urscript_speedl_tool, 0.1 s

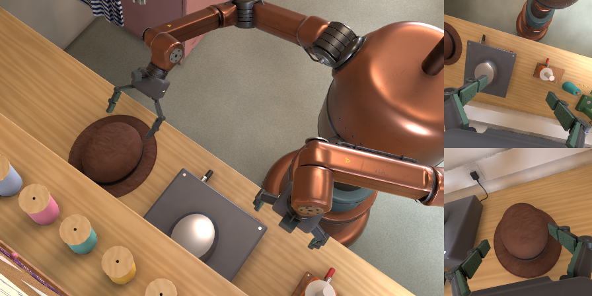R -160 1531 684, -45 60 -67, -83 1 56, 138. L 252 1219 302, 0 100 0, 82 0 -58, 138. Camera 1650, 8 92 37, 100 -9 0

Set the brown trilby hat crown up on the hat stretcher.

speedl(in_tool([0.000, 0.000, 0.000, 0.00, 0.00, 0.00]), a=5) # right
rq_move(0) # right
speedl(in_tool([0.000, 0.000, 0.000, 0.00, 0.00, 0.00]), a=5) # left
rq_move(0) # left
